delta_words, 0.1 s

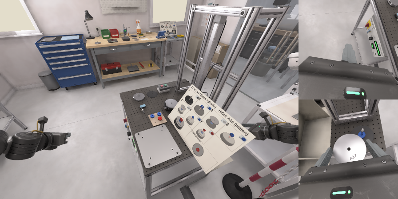R 538 587 417, -34 71 62, 88 0 48, 103. L -427 536 344, 2 74 67, 100 0 -3, 0. Base. Camera 1478, 0 65 76, 100 0 0

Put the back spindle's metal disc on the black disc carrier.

R right 9 down 3 away 39 tipaway 0 close 15 L away 1 tipaway 0 B500500500
